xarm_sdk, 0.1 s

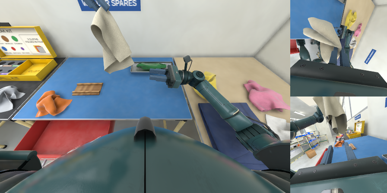R 460 -33 995, 2 99 12, 100 -2 0, 37. L 447 114 1223, 0 -64 -76, -1 -76 64, 10. Base. Head 0 52. Camera 105 0 1278, 62 0 -78, 0 -100 0
right.set_servo_cartesian([460.1, -32.8, 995.1, -1.8, -83.1, -89.4])
right.set_gripper_position(285)
left.set_servo_cartesian([446.9, 113.6, 1222.7, 139.9, -0.2, -0.6])
left.set_gripper_position(74)
base.move(0.0, 0.0, 0.0)
head.move(0.0, 51.5)

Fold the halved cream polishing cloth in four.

right.set_servo_cartesian([459.6, -33.5, 1015.0, -1.6, -83.1, -89.6])
left.set_servo_cartesian([446.1, 113.6, 1242.3, 139.9, -0.3, -0.6])
left.set_gripper_position(44)
